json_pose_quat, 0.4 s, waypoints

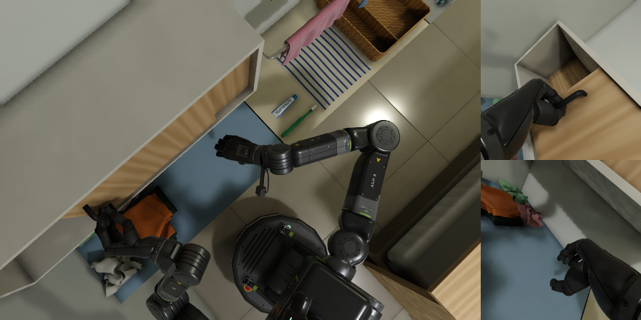R 489 -256 144, 25 8 -97, 92 30 26, 43, tips 15 18 125, 21 75 126, 4 76 126, -13 77 122, -28 79 109. L 605 32 472, 91 -42 0, -42 -91 0, 0, tips 14 -46 122, 19 -53 125, 4 -51 123, -13 -52 121, -28 -61 109. Base. Camera 380 -161 1179, 7 -10 -99, -82 -58 0
{"right": {"position": [0.489, -0.256, 0.144], "rotation": [0.078, 0.584, 0.801, 0.105], "gripper": 0.043, "thumb": [0.015, 0.018, 0.125], "index": [0.021, 0.075, 0.126], "middle": [0.004, 0.076, 0.126], "ring": [-0.013, 0.077, 0.122], "little": [-0.028, 0.079, 0.109]}, "left": {"position": [0.605, 0.032, 0.472], "rotation": [0.152, 0.691, -0.155, 0.690], "gripper": 0.000, "thumb": [0.014, -0.046, 0.122], "index": [0.019, -0.053, 0.125], "middle": [0.004, -0.051, 0.123], "ring": [-0.013, -0.052, 0.121], "little": [-0.028, -0.061, 0.109]}, "base": [0.000, 0.000, 0.000]}

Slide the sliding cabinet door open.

{"right": {"thumb": [0.015, 0.018, 0.124], "ring": [-0.013, 0.076, 0.122], "little": [-0.028, 0.078, 0.109]}, "left": {"position": [0.594, -0.013, 0.472], "rotation": [0.184, 0.684, -0.181, 0.683], "thumb": [0.019, -0.069, 0.110], "index": [0.020, -0.036, 0.117], "middle": [0.005, -0.048, 0.121], "ring": [-0.012, -0.051, 0.120], "little": [-0.029, -0.059, 0.109]}}
